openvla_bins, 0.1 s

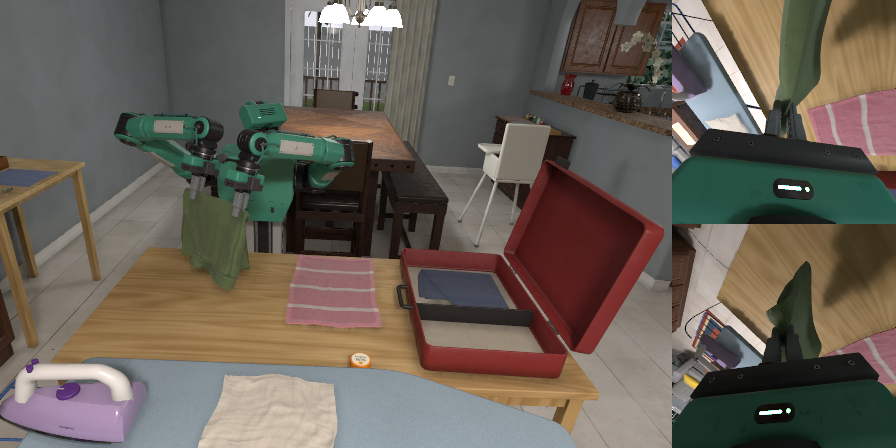R -441 -89 1348, -24 96 14, 52 1 85, 8. L -286 -32 1256, -24 96 14, 53 1 85, 9. Base. Camera 1633, 6 -91 -41

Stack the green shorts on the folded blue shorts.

133 131 120 129 123 126 14 136 130 123 128 122 125 12 128 128 128
